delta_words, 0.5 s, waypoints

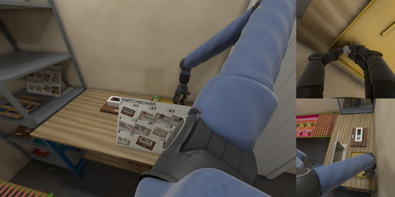R 270 619 778, -1 100 0, -89 0 -45, 13, tips 0 -18 175, 15 18 177, -15 18 177. Head -58 36. Camera 648, 0 59 81, 100 0 0

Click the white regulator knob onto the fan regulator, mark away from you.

R up 27 close 13t500516493i500485494m500487495 E501500
